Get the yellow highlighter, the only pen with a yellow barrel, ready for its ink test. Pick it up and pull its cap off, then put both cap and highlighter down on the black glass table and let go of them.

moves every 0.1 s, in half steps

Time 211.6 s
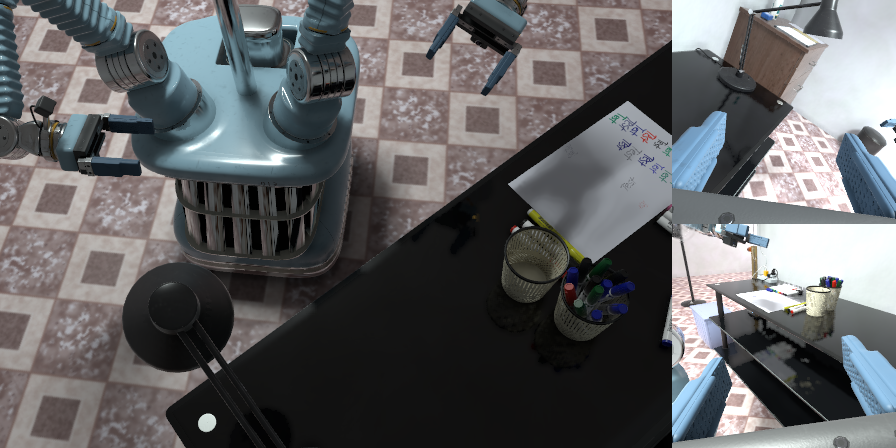C560 R410726418599510497499478403094e347685492 L538705435445515418418471550094e499685518

R498498501 L498498501500500500460
L506506498504496499460
L516518488509490498460
L529534478517482496460
L539546472523476493472
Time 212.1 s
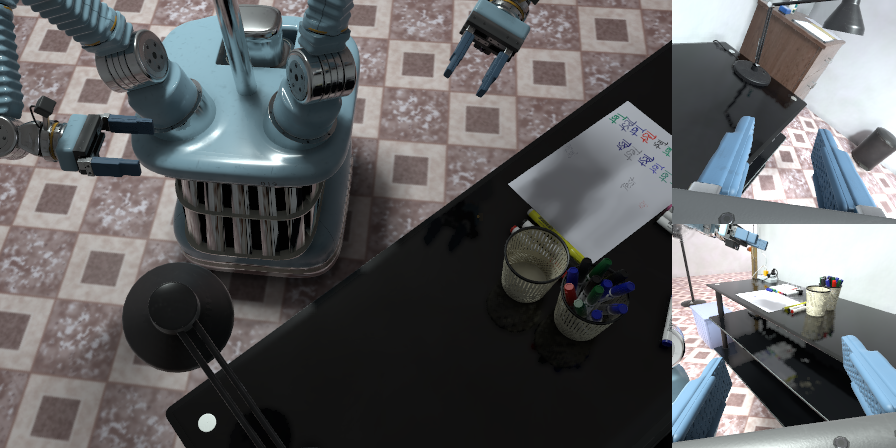C560 R410726418599510497499478403094e347685492 L542710432452523415414469541043e499685517

L543552468526472493500
L546554468528472492500
L546552468528472492500
L546552471528470492500
L546552471528470492500
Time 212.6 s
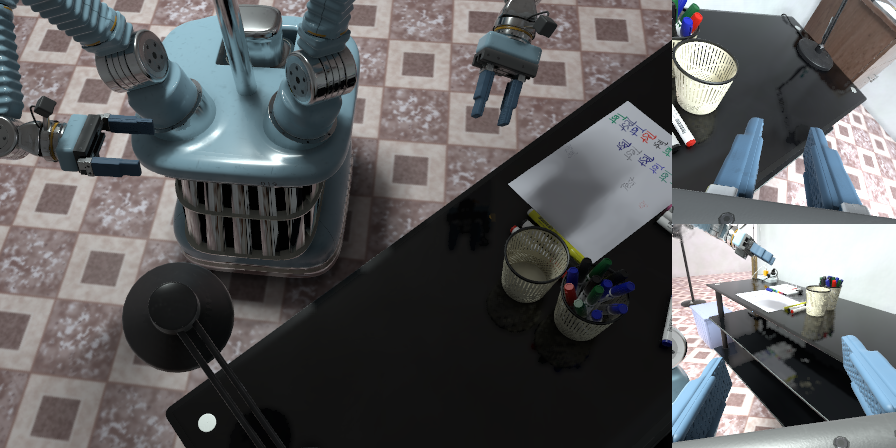C560 R410726418599510497499478403094e347685492 L553724424474545414406468512036e499683511

L545552472528470492500
L545552472529472494500
L543550473529470494500
L544548475528470492500
L544550475528470492500
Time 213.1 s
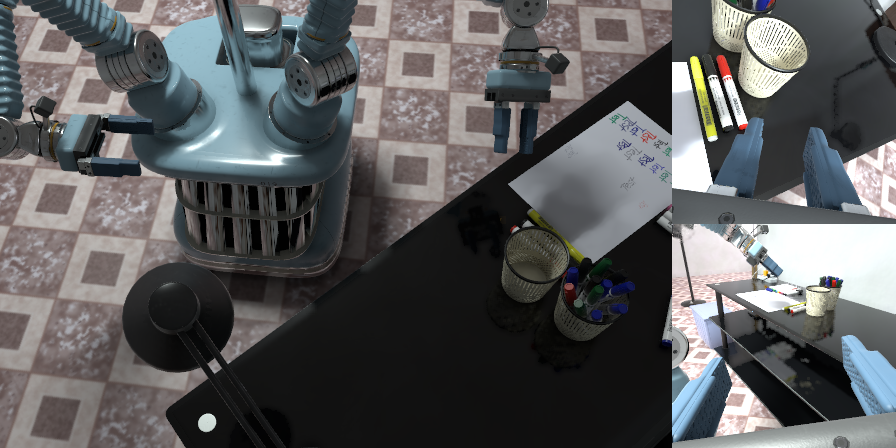C560 R410726418599510497499478403094e347685492 L564737417496565424405474483036e500682504

L543550476528472492500
L544550475528472492500
L544548475528472492500
L544548475528470492500
L543550476528470492500
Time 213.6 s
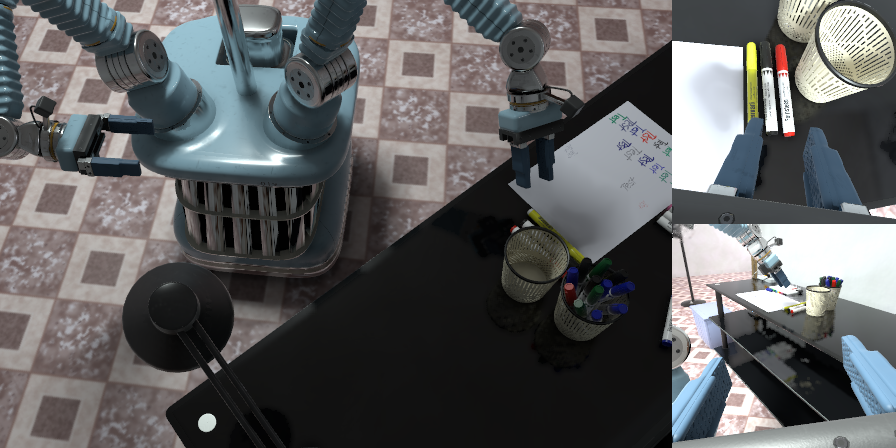C560 R410726418599510497499478403094e347685492 L575750410516580443411487456036e504682494

L544550475528470492500
L541546477525474492500
L534538481520478493500
L522522489513484494500
L509508495
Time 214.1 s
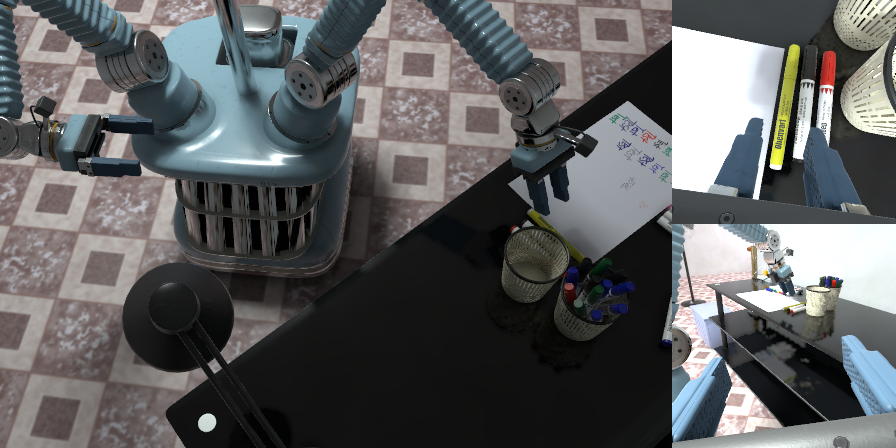C560 R410726418599510497499478403094e347685492 L583759406529587460420499440036e512685484

hold
hold
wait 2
L500494503
L498494504
hold
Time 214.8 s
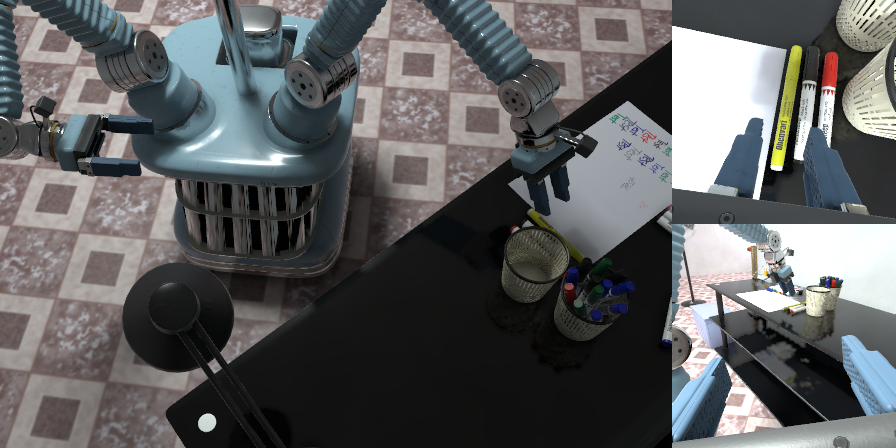C560 R410726418599510497499478403094e347685492 L583759406530587461420500439036e512685484

hold
hold
L497528503508500512483
L495556504514502519500
L497566503513502518500
L501552502
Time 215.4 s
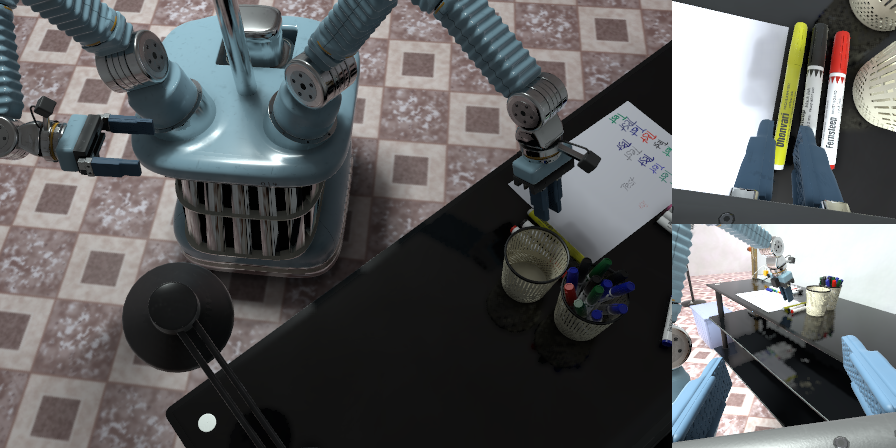C560 R410726418599510497499478402094e347685492 L582768406521592467420497440019e517688480

L503532500
L503520500
L503514500
L503512500
hold
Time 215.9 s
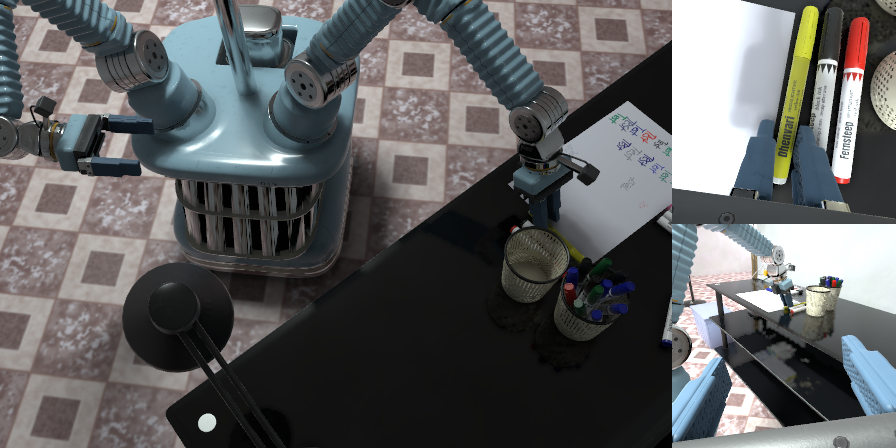C560 R410726418599510497499478403094e347685492 L583775406521592467420497440019e519690478

hold
hold
L498496501500500500481
hold
hold
hold
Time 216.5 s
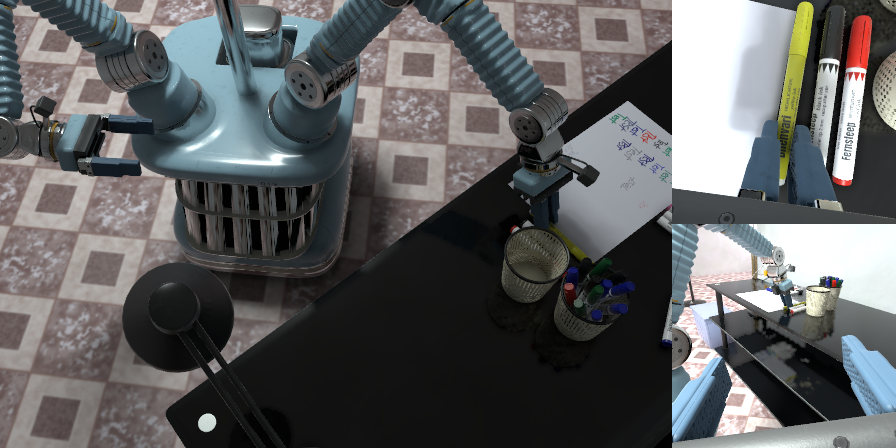C560 R410726418599510497499478403094e347685492 L583775406521592467420497440013e519690477

hold
hold
R512500495497500503460 L498480504
R525504486497500505460 L495458507
R540508476495500510460 L489428509499502498500
R546512471495502512467 L485410510499506498500
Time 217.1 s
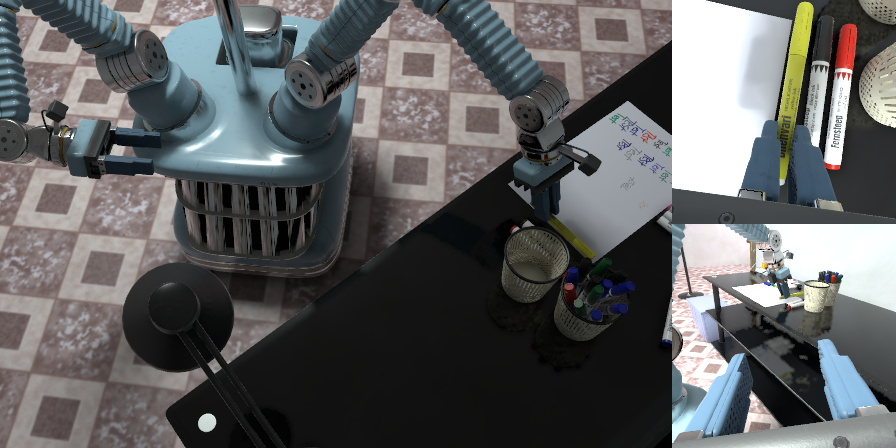C560 R415727414599514497500476403050e348685489 L582766407521592467420497441013e517688480

R550512470493502514500 L479392513500512500500
R552512468493502514500 L473386515500518500500
R552512468493502514500 L465390509500526500500
R552514468493504514500 L457402500500532500500
R552512468493502514500 L451432487500536500500
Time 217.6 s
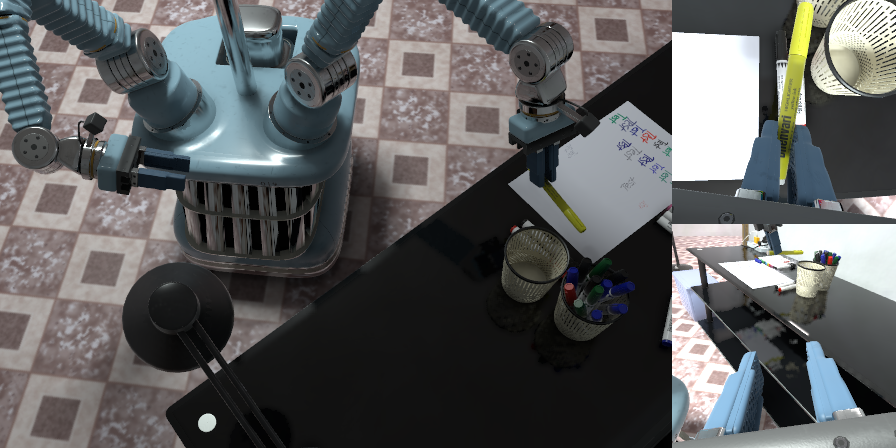C560 R427731407597524495502471404038e351685482 L576744409516592464411497454013e510684486

R553512467493502514500 L449456478500540500500
R553512467493502514500 L451480471500542500500
R552512468493502514500 L454490468498542501500
R549512468493502514500 L456496467498542501500
R551512467493504514500 L456500467500542500500
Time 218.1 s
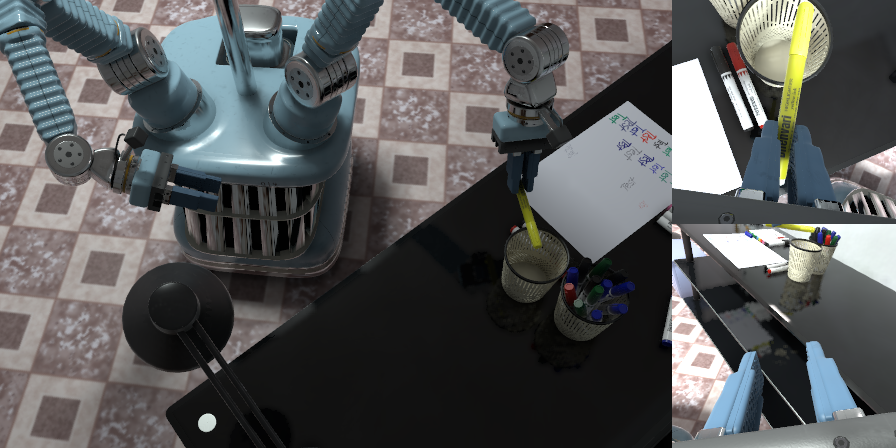C560 R441735398593536492505466406038e357687473 L563739401501592461400497491013e510685485

R552512468493504514500 L456504467499542498500
R552512468493502514500 L457508469499542498500
R552512468493502514500 L457510469500540500500
R552512468493502514500 L460512469500540500500
R552512468493502514500 L458514467500542500500
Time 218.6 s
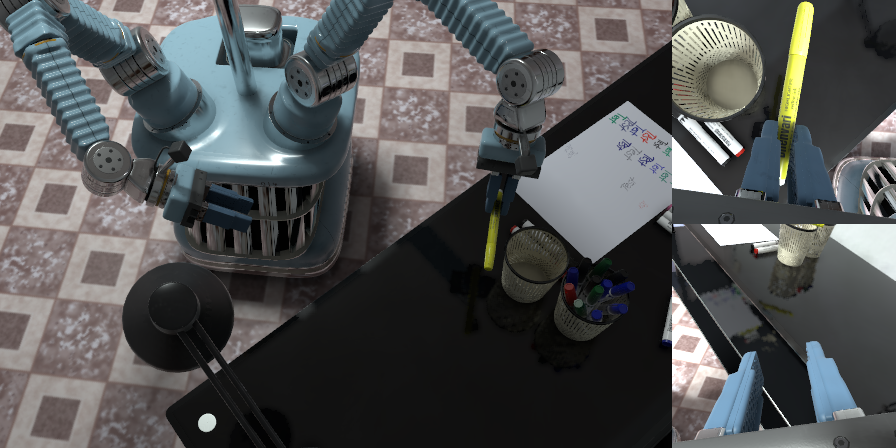C560 R454739390588547489508462408038e365689465 L553742393488592463403498525013e513686480

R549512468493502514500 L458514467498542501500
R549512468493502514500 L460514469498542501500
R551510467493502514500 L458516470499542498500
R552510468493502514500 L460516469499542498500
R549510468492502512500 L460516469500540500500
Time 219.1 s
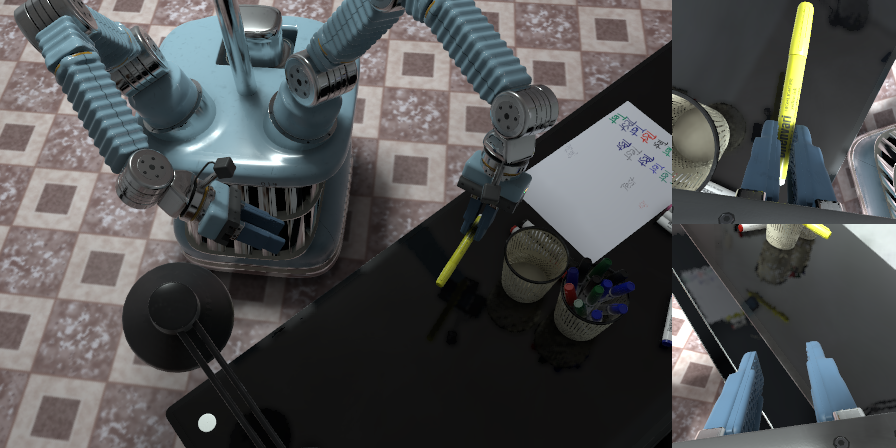C560 R467743382581556485512459410038e377692458 L543746384476592469418499558013e517689473

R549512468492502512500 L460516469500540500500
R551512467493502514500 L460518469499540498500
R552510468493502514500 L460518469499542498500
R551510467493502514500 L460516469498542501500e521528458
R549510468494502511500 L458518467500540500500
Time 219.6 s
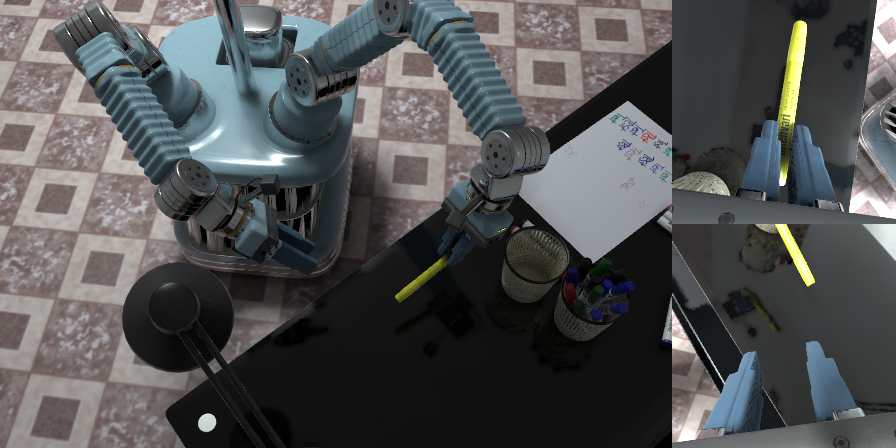C560 R480746373574565482516456412038e391697452 L534752376467592479443499582013e520695464

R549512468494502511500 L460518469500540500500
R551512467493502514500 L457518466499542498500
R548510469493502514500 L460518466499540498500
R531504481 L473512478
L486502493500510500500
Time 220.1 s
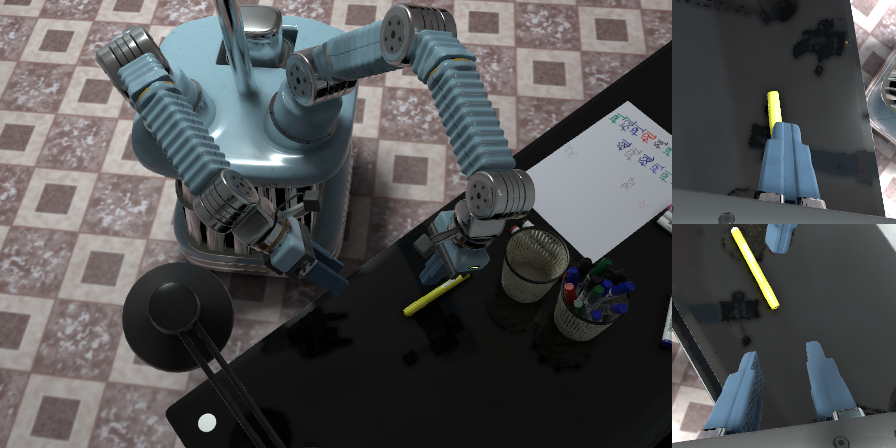C560 R490749366568570478520454413038e406706447 L526756369463592488468499595000e522701453

hold
hold
L504506505502494496532
L509516508503488492500
L516528510507480486500
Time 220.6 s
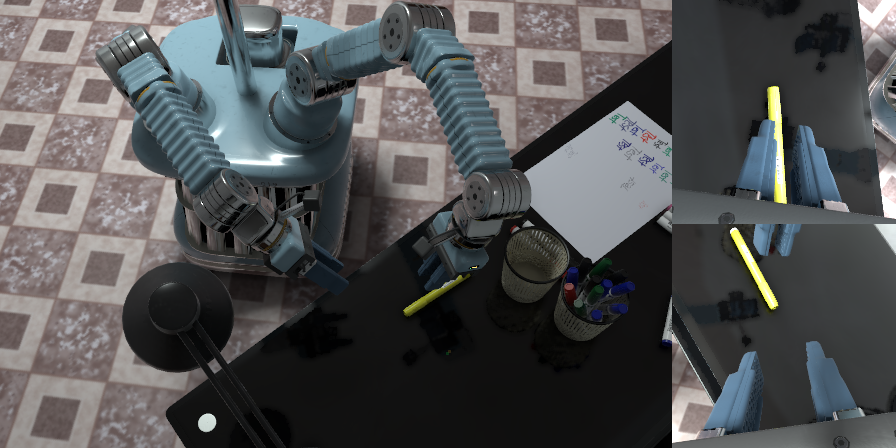C560 R490749366568570478519454413038e406706447 L527759370467594488464499593025e522701453

L519534510507476483500
L520538511507474481500
L520540514507474481500
L519542513505478485500
L515544511504484489500
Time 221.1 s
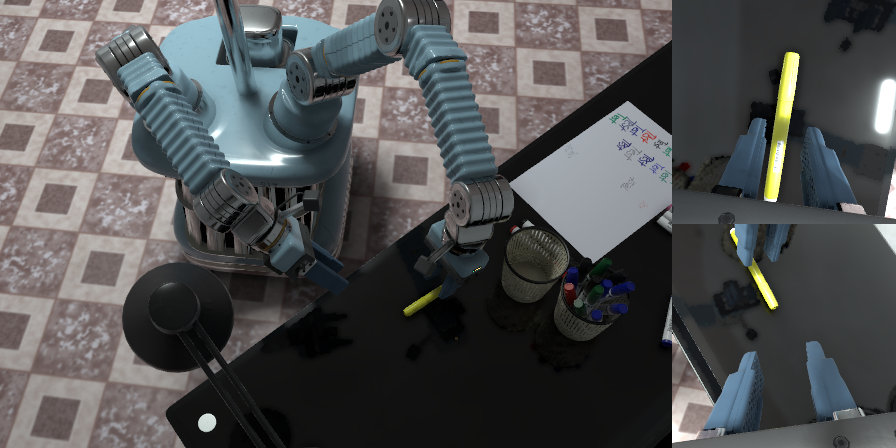C560 R490749366568570478519454413038e406706447 L531768372481598489447500585032e520698455

L509538508
L505528506
L503516503
L501510502
L498504501
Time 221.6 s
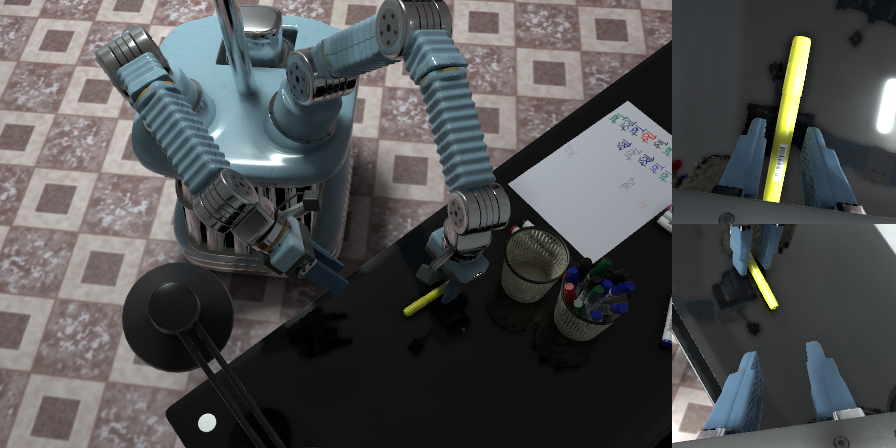C560 R490749366568570478519454413038e406706447 L533776373484598489444500583032e521699455

L498500501
hold
L498496501502500499468
hold
hold
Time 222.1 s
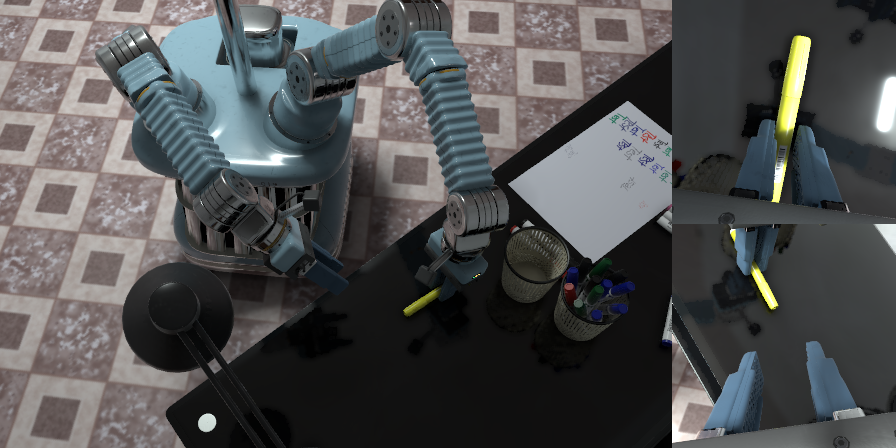C560 R490749366568570478519454413038e406706447 L533776373484598490444500583014e521699455

hold
hold
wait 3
R500496500 L500482503
R503498500 L500464503
R504498499498500501500 L494446500498506501500
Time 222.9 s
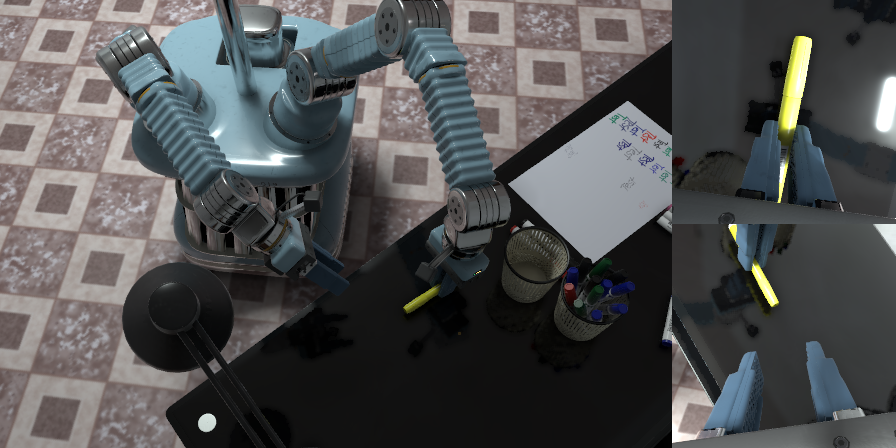C560 R490749366568570478519454413038e406706447 L533772373484598490444500583013e520699455

R506498498 L482438494500512500500
R507498496500500503500 L463446485500522500500
R507500496500500503500 L445458476500530500500
R507500496 L437468473500534500500
R506498498498502501500 L438468474500534500500
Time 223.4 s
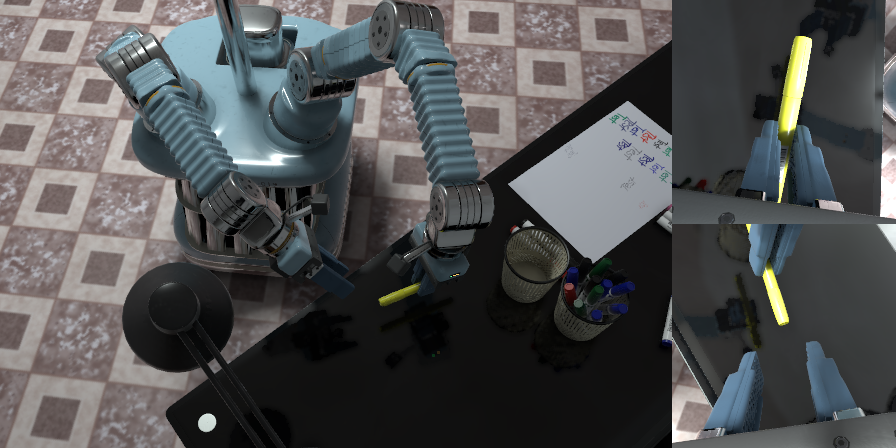C560 R492750365567571478520454414038e409709445 L524762369482598493461500592013e518699452

R503498497 L445472479500530500500
R504496499498500501500 L456476483500524500500
R502498499498500501500 L474486491
L489492496
hold
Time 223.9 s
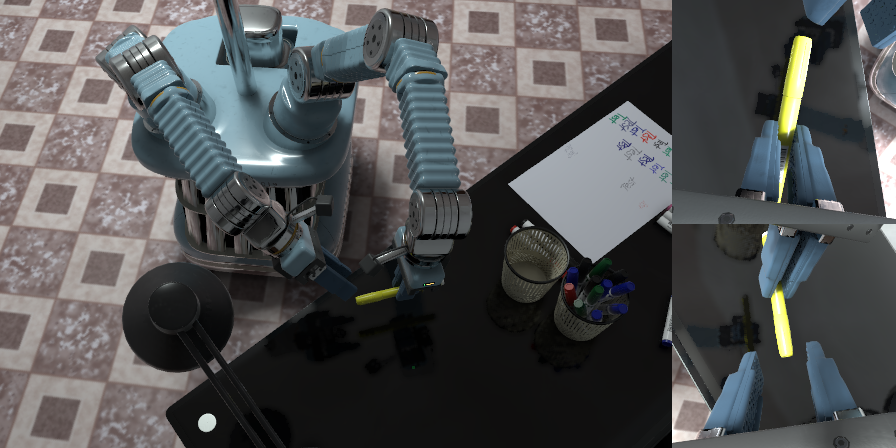C560 R493750364566572477520453414038e411710445 L515758365482598496476500597013e515700448

hold
hold
hold
R497492503
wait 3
R516512500499500498486
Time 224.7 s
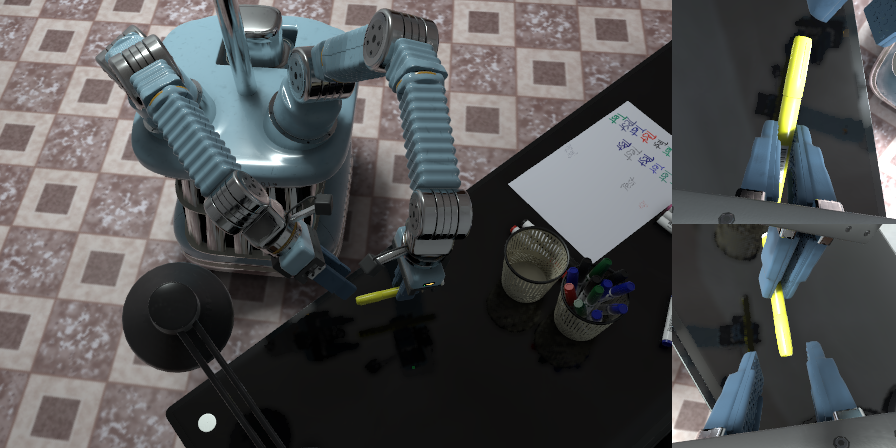C560 R493749364566572477520453414038e410710445 L515758365482598496476500597013e515700447

R533526495499498498500
R542534493
R533530492
R523520496
R517512498
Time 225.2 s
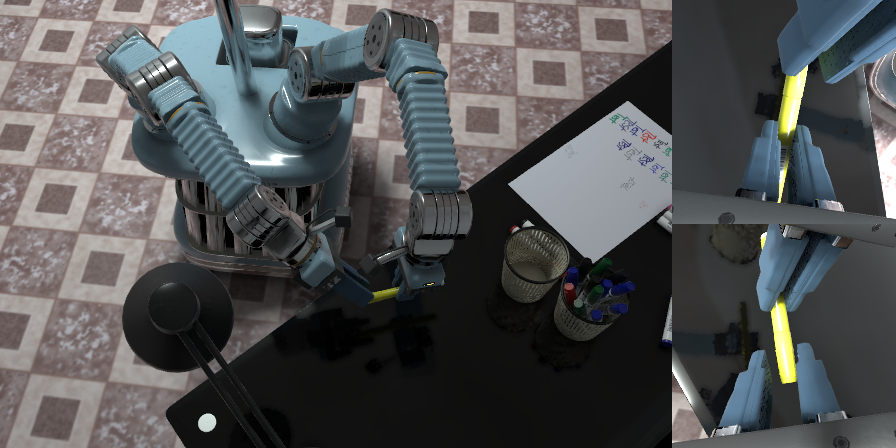C560 R501756363566571477521453414024e416717442 L515758365482598496476500597013e515700448

hold
hold
hold
R498496501500500500476
hold
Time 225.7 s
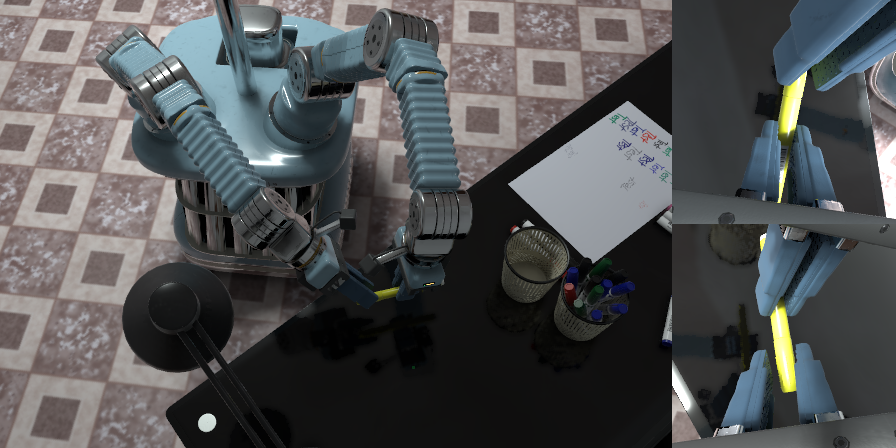C560 R502757362566571477521453414015e417719442 L515758365482598496476500597013e515700448

hold
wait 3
R494498502
R490498501 L501496502
R482498497
R472498495 L507496502
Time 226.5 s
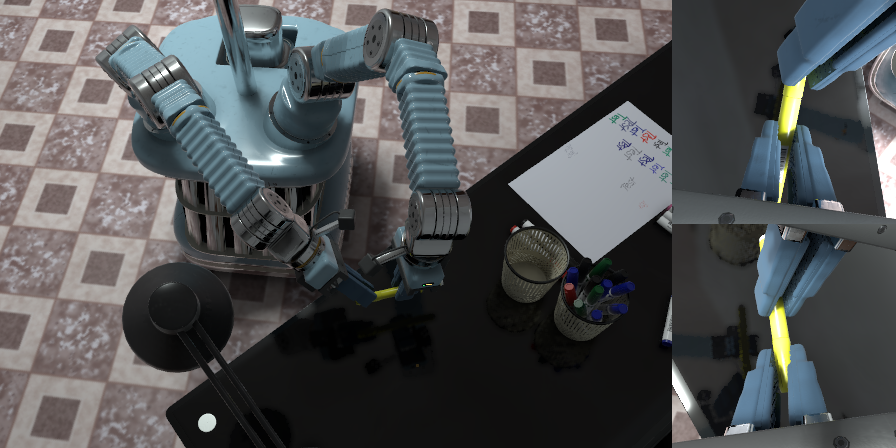C560 R501757362567571477521453414013e416718442 L515758365481598496477500597013e515700447

R461496492
R461494494 L507494505
R462496493 L505496503
R465496493 L505496503
R476496497
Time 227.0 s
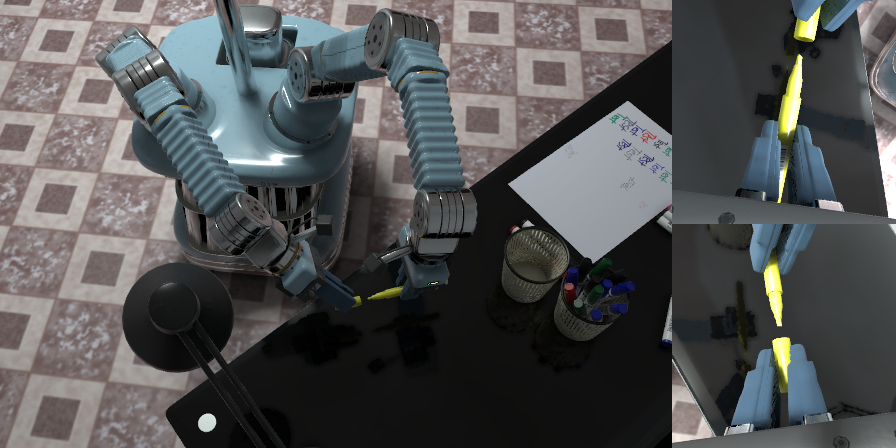C560 R492757360566571477521453414013e410714442 L517758366482598496476500597013e516700448

hold
hold
hold
R496514501508508501500 L498514501
R493530498518518500500 L498530501500502500500
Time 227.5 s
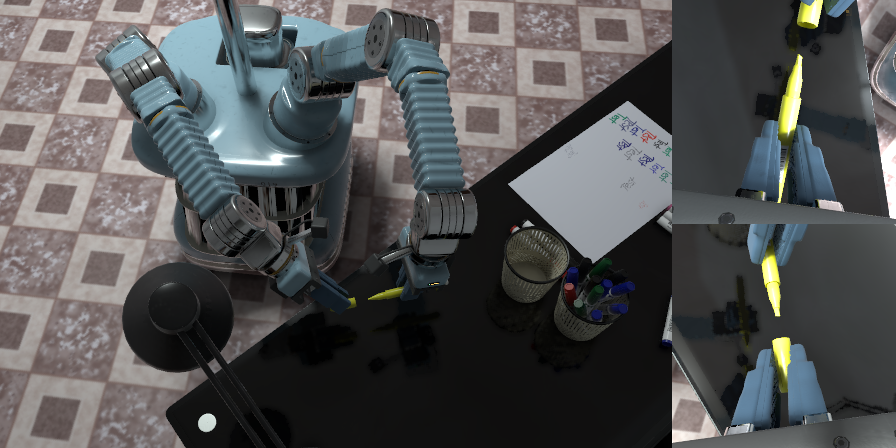C560 R491759360565572477518456412013e410714441 L517760366482598496476500597013e516700448

R493542498524524500500 L500542503
R492540499526524499500 L500540503
R493538501526524499500 L500538503e511508498
R492536499526524499500 L500536500e513510497
R493532498525526502500 L498532501
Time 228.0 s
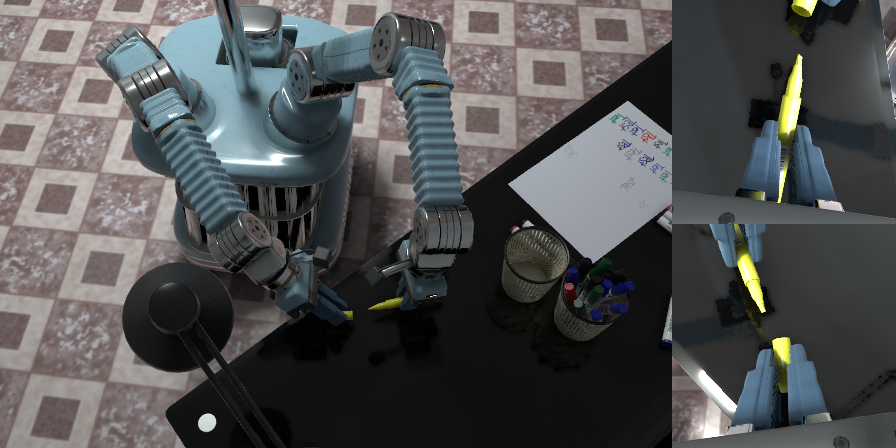C560 R489769359561577481499476403013e412718440 L517771366482598496477500597013e518702447

R493530501525524502500 L498526501
R494522502527524501500 L498520501
R494516502526524499500 L498516501
R496510501521522500500 L498510501
R497506503516518500500 L498504501
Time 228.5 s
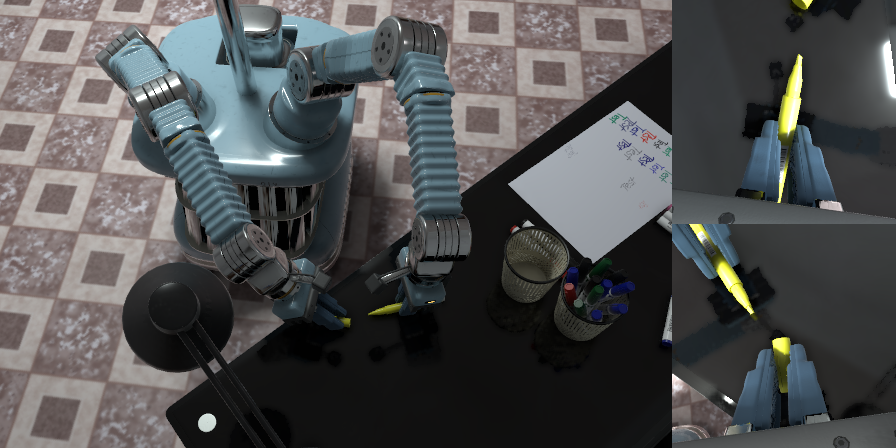C560 R488774359558580485479496402013e415723438 L517776366481598496477500597013e519703447

R500502503510510499500
hold
hold
L500498503498500501500
hold
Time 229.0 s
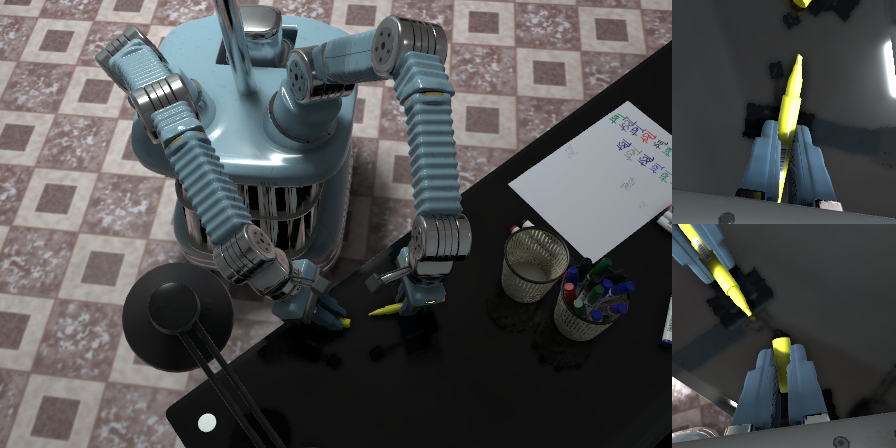C560 R488774359557581486476500403013e416724437 L517776366481598495477500597013e519703447

hold
L498498501500500500500
R500502503500498500525 L498498501500500500525
hold
hold
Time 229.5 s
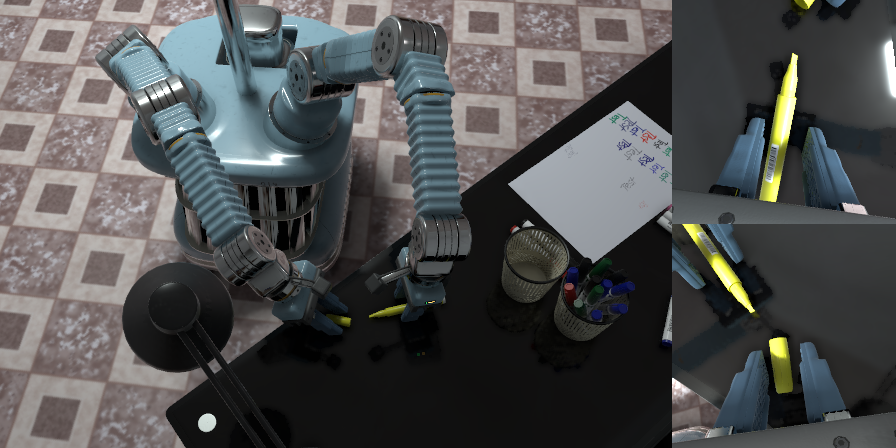C560 R488775359557581486477500403036e416724437 L517776366482598496477500597038e519703447

R498498504500500500500
hold
R500498503
R500486503 L498484501
R500466503 L498464501
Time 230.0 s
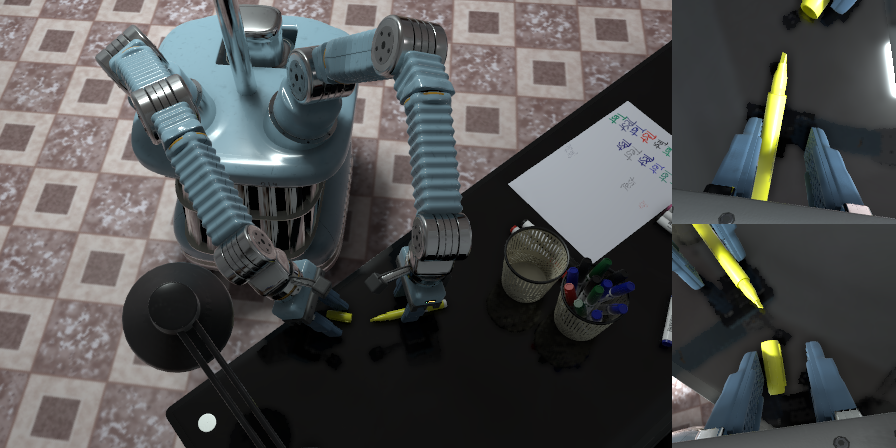C560 R488774359557581486477500403038e416724437 L517775366481598495477500597038e519703447

R494436508500500500522 L497436508500500500522
R486410517 L493410519
R478402530 L489404536
R470410539 L485412547
R473440536 L486440542
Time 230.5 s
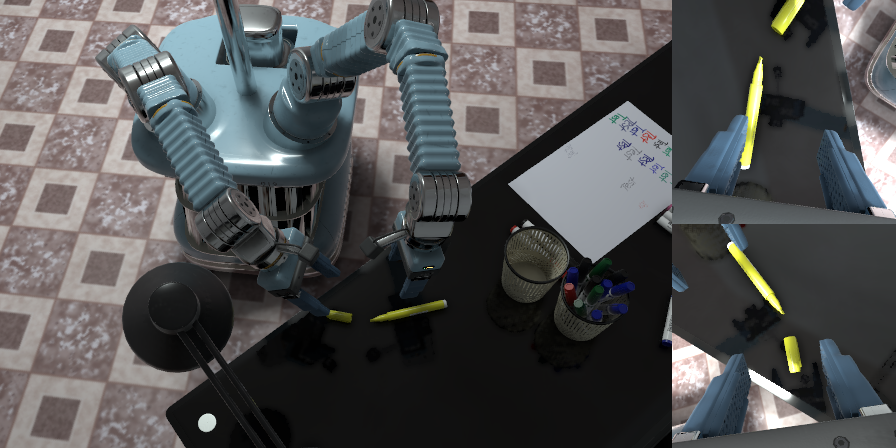C560 R484755364557581486476500403060e413715442 L515756373481598495477501597060e516696454

R483466523 L490466525
R494490508
hold
hold
hold
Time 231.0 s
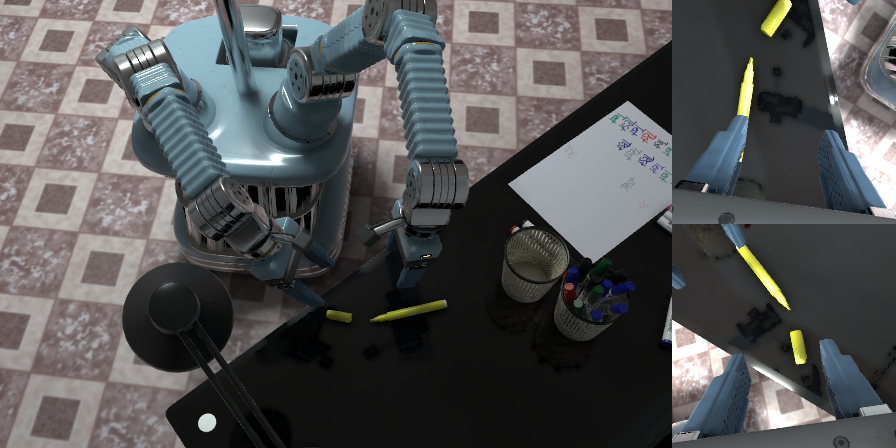C560 R483753366557581486477500403060e411711445 L514753374481598496477500597060e515694457

hold
hold
hold
hold
hold
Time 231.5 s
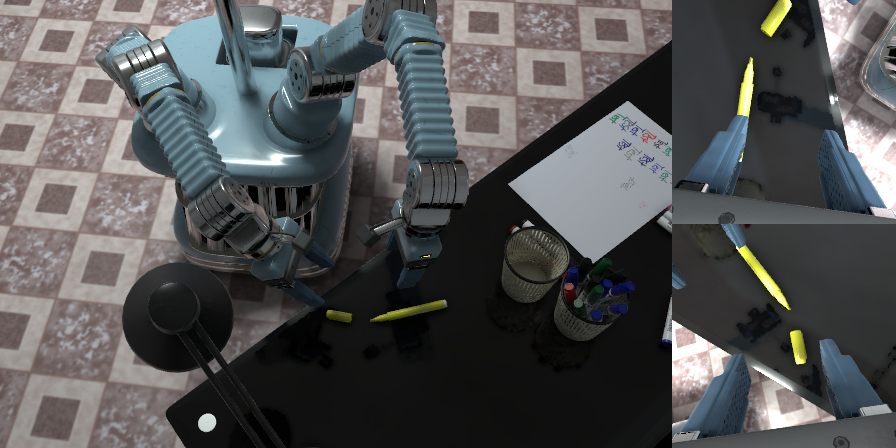C560 R483753366557581486477500403060e411711445 L514754374481598496477500597060e515694457

done
